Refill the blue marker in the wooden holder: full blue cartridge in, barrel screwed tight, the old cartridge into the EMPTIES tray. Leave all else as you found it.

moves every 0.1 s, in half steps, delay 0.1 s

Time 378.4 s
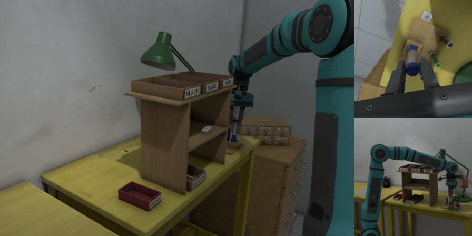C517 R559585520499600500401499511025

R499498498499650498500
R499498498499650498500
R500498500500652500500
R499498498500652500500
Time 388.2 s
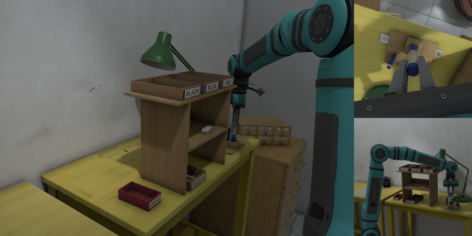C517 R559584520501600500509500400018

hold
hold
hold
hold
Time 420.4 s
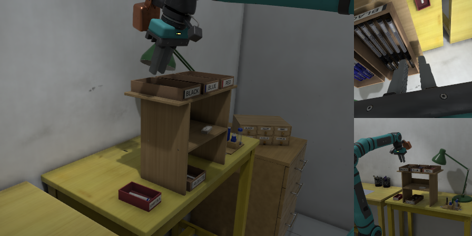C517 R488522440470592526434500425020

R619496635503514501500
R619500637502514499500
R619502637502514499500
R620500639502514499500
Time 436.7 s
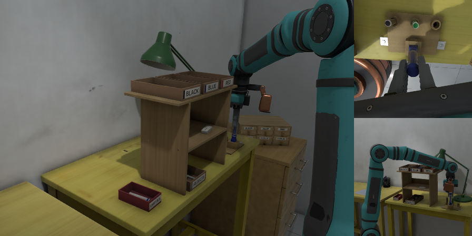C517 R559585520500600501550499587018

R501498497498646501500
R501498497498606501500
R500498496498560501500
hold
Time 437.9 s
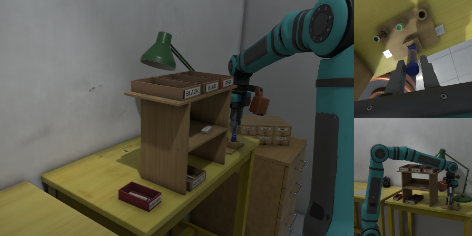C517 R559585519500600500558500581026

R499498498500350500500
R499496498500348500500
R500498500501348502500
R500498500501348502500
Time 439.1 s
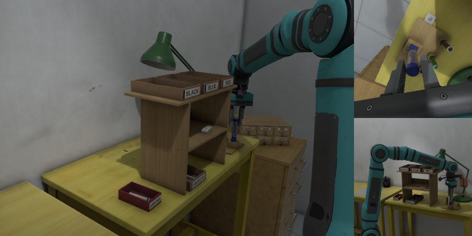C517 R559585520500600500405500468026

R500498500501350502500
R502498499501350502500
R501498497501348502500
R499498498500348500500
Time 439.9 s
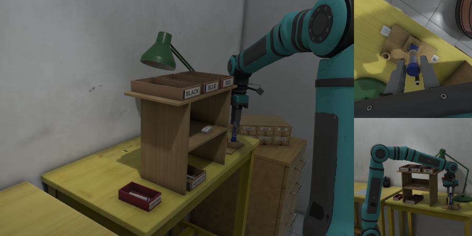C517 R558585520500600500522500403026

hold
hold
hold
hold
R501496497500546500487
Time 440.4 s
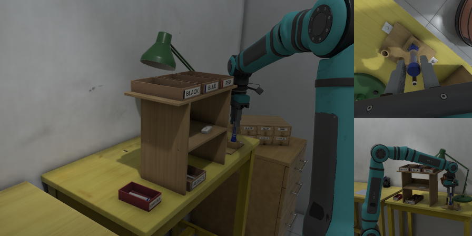C517 R558585520500600500526500403026

R501498497500594500500
R501498497500632500500
R499498498500646500500
R499498498500650500493
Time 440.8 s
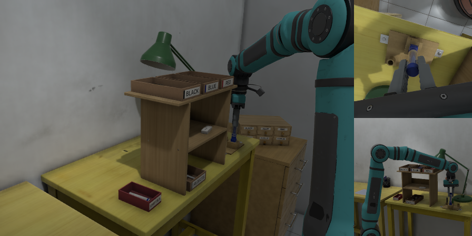C517 R559585520500600500468500405018

R499498498500650500504
R499498496500650500500
R499498496500650500500
R499498496500652500500
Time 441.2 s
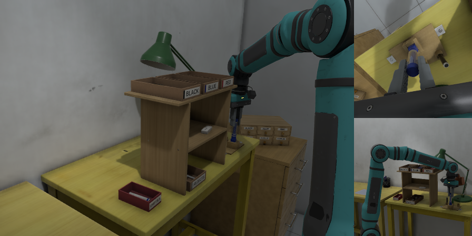C517 R559585520500600500413500451018

R499498498500652500500
R499498498500652500500
R499498498500652500500
R499498498500652500500
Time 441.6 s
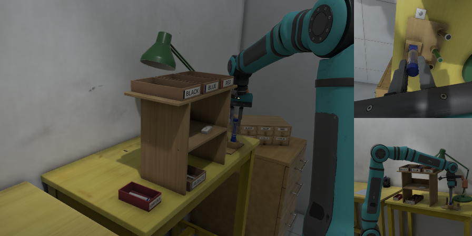C517 R559585520501600500409501542018

R499498498500650500500
R499498498500650500500
R499498498500650500500
R499498498500652500500
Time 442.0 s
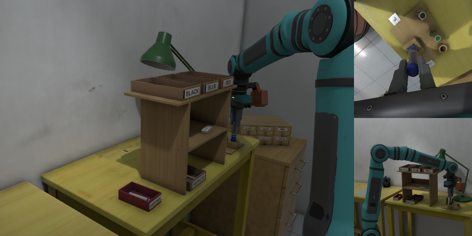C517 R559585520501600500470500595018

R500498500500652500500
R500498500500652500500
R500498500500652500500
R499498498500652500500
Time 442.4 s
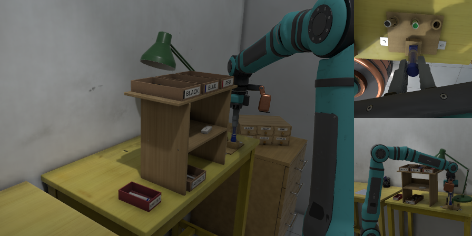C517 R559585520500600500551500586018

R499498498500644500500
R499498498500604500500
R500498500501560502500
hold
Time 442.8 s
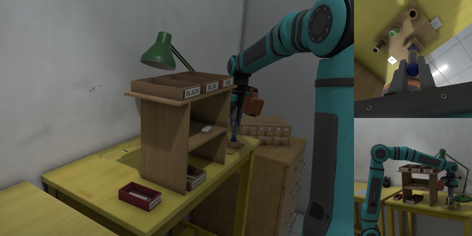C517 R558585520500600499592500539018

hold
R499496498
hold
hold
hold
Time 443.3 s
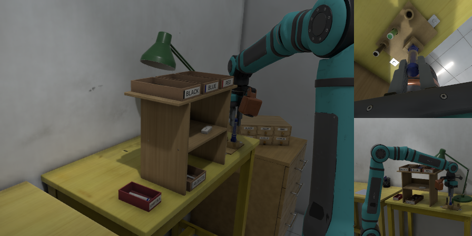C517 R559585520500600499594500535018

R499498498500452500510
R499498498500406500508
R499498498501370502500
R499498498501356502500
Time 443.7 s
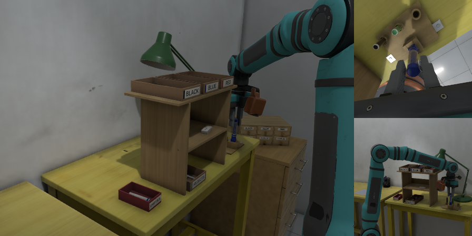C517 R558585520500600499573500568026

R502496499503350501500
R502496499502348499500
R501496497502348499500
R499498498502350499500
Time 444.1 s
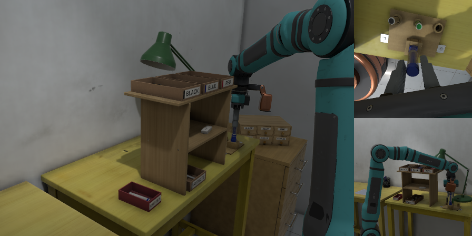C517 R559585520500600500499500600026

R499498498500350500500
R499498498501350502500
R499498498501348502500
R501498497501348502500
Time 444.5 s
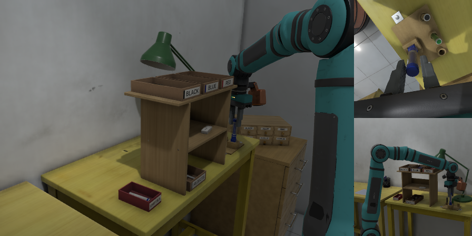C517 R558585520500600499426500567026

R501496497503348501500
R501496497503348501500
R499496498503350501500
R499498498500350500500
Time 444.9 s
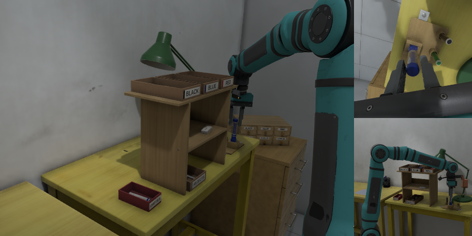C517 R558585520500600500400500499026

R500498500500350500500
R502498499500348500500
R502498499501348502500
R501496497501348502500
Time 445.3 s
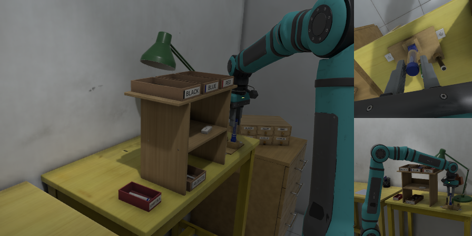C517 R558585520500600500433500425026

R499496498501350502500
R499496498500356500500
R499498498500396500500
R499498498500440500500
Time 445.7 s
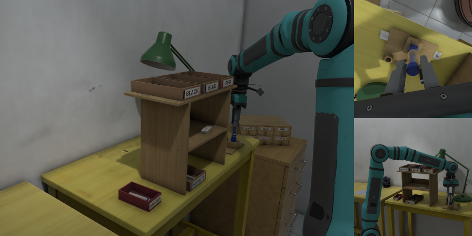C517 R558585520500600500515500401026

hold
hold
hold
hold
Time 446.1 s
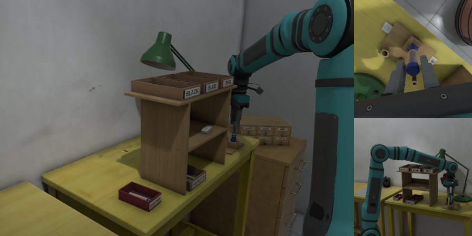C517 R558585520500600500526500403026

hold
R502498499500546500487
R502498499500594500500
R502498499500630500500
R499498498500644500500
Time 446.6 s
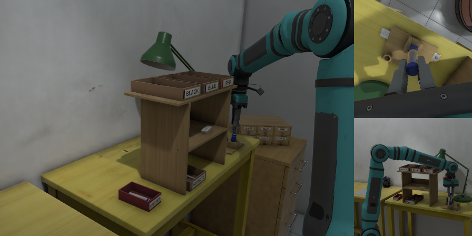C517 R559585520500600500488500401018

R499498498500650500500
R499498498500652500493
R499498498500652500504
R499498498500650500500
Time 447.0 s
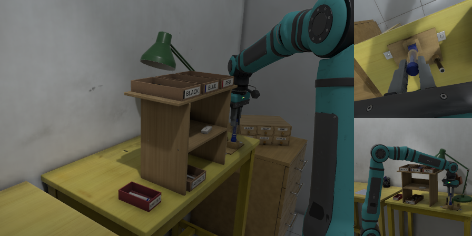C517 R559585520500600500425500434018

R499498496500650500500
R499498496500652500500
R499498496500652500500
R499498498498652501500
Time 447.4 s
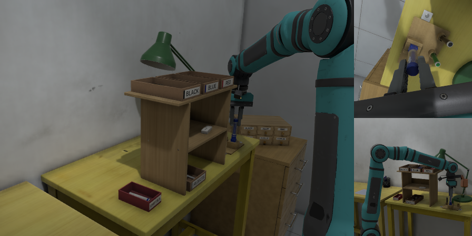C517 R559585520500600500402500522018

R499498498498652501500
R499498498498652501500
R499498498500650500500
R499498498500650500500
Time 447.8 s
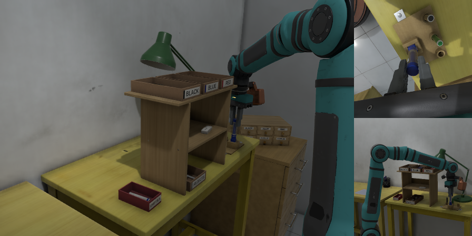C517 R559585520500600500442500582018

R499498498500650500500
R499498498500652500500
R499498498500652500500
R499498498500652500500
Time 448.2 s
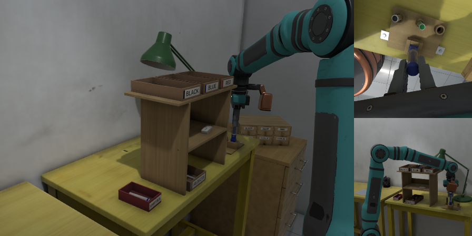C517 R559585520501600500532500595018

R500498500501652502500
R500498500501644502500
R500498500501604502500
R499498498500560500500
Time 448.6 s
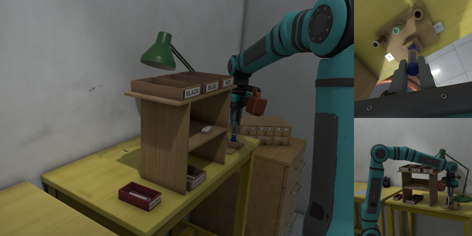C517 R559585520500600500589500545018

hold
hold
hold
hold
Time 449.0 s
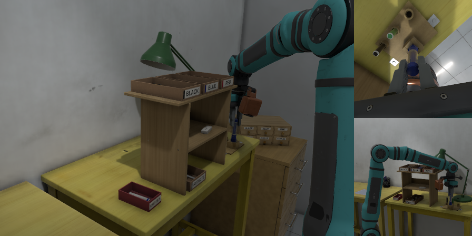C517 R559585520501600500594500535018

hold
R500498500501454502510
R500498500501406502507
R500498500501368502500
R499498498500354500500
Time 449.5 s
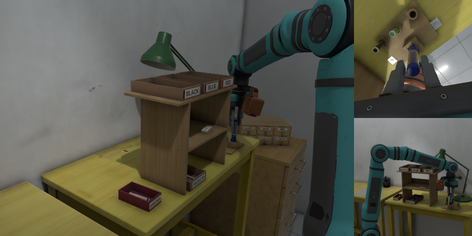C517 R559585520500600500580500560025

R499498498500352500500
R499498498502350499500
R499496498503350501500
R501496497501348502500
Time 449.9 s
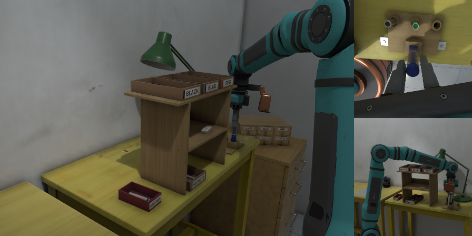C517 R558585520500600499521501598025

R501496497500348500500
R501498497500348500500
R499498498503348501500
R499498498503348501500
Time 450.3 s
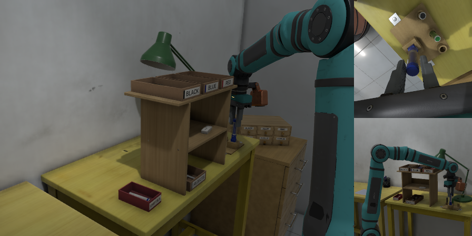C517 R559585520500600499433501574025

R499498498501350502500
R501498497500350500500
R501498497500350500500
R501498497501348502500
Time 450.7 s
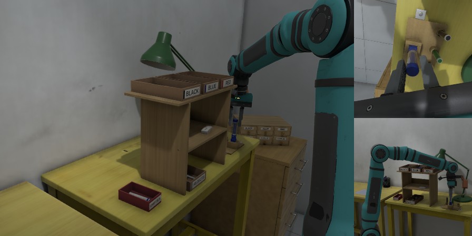C517 R558585520500600499400500500025

R499496498501348502500
R500498500501348502500
R500498500501348502500
R502498499501350502500
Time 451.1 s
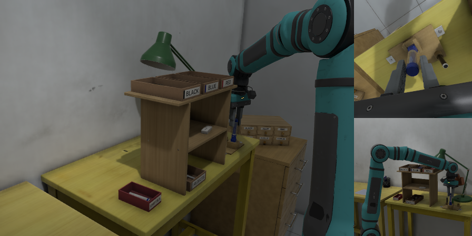C517 R558585520500600500433500425025

R501498497501350502500
R501496497500356500500
R499496498500394500500
hold
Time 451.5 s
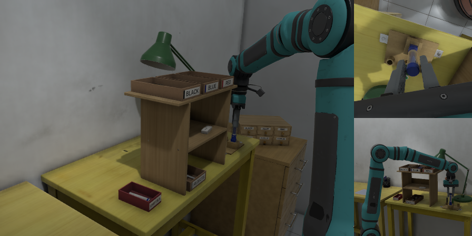C517 R559585520500600500508500400025

hold
hold
R501498497500498500500
hold
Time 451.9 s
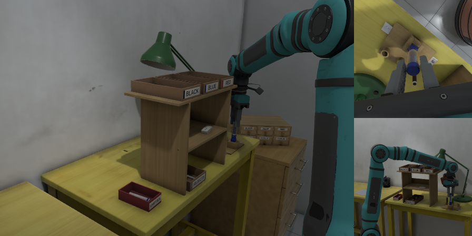C517 R558585520500600500525500403025

hold
hold
R499498498500546500488
R499498498500594500500
R500498500500632500500
